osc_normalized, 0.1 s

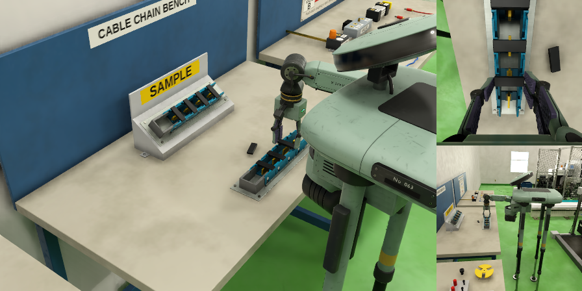R 530 -205 63, 0 0 -100, 98 19 0, 57. Base. Camera -277 866 930, 60 -57 -56, -69 -72 0

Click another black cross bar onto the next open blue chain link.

[-0.001, 0.000, -0.025, 0.000, 0.005, -0.003, 0.25, 0.000, 0.000, 0.000]
